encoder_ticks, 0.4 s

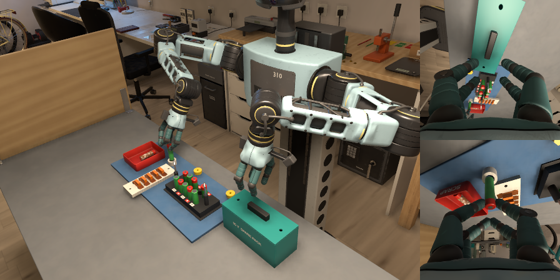R joints 116 55 -119 135 64 -79 12, 442 -204 101, 47 -16 -87, 32 95 0, 12, tips 19 -13 130, 19 14 131, -19 5 127, -19 -5 128. L joints 101 65 -84 112 102 -94 -116, 444 240 189, 7 -13 -99, 96 27 3, 36, tips 19 26 131, 19 -26 131, -19 -26 131, -19 26 131. Torso joints 670. Base. Camera 916 725 753, -49 -68 -53, -78 62 -8
3363,2676,692,3589,2777,1153,2183,12,19,-13,130,19,14,131,-19,5,127,-19,-5,128,3195,2785,1089,3322,3210,975,734,36,19,26,131,19,-26,131,-19,-26,131,-19,26,131,670,0,0,2048

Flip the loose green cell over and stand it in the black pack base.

3489,2711,809,3561,2996,1110,2100,0,19,4,122,19,-16,114,-19,-14,116,-19,15,116,3192,2871,1149,3388,3315,1175,1196,36,19,26,131,19,-26,131,-19,-27,131,-19,26,131,670,0,0,2048
